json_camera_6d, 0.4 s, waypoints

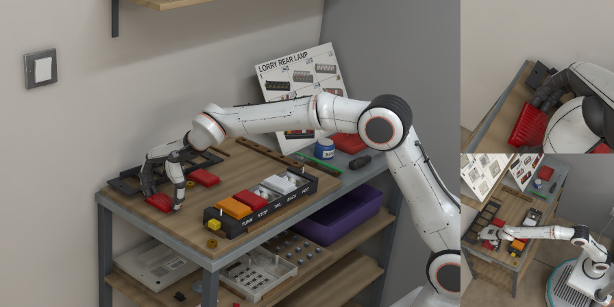R -177 116 1816, -9 89 45, -74 -37 56, 71, tips 21 20 176, 34 112 178, 9 112 178, -14 57 87, -30 57 78. Camera 969, 7 -89 -45
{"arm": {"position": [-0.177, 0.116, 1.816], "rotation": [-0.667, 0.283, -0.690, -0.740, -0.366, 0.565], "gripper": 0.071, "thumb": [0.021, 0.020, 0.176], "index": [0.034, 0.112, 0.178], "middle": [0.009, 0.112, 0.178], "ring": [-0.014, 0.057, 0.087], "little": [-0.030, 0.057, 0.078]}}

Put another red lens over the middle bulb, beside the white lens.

{"arm": {"position": [-0.176, 0.111, 1.814], "rotation": [-0.668, 0.287, -0.686, -0.739, -0.364, 0.567], "gripper": 0.057, "thumb": [0.022, 0.026, 0.176], "index": [0.034, 0.108, 0.177], "middle": [0.009, 0.109, 0.177], "ring": [-0.014, 0.058, 0.083], "little": [-0.030, 0.058, 0.075]}}
